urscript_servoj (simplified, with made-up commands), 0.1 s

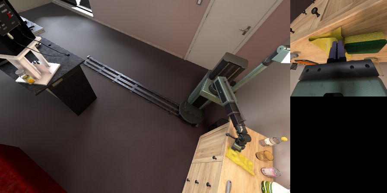R joints -30 85 85 6 -73 -44, 581 331 844, 21 24 -95, -94 31 -13, 2. Torso joints 547. Base. Camera 1193 -374 1937, -49 -22 -84, -52 85 8
servoj([-0.5274, 0.085, 0.085, 0.1052, -1.2660, -0.7638])
rq_move(249)
set_torso([0.547])
set_base([0.000, 0.000, 0.0000])

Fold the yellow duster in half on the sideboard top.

servoj([-0.5289, 0.081, 0.081, 0.1066, -1.2525, -0.7637])
rq_move(254)
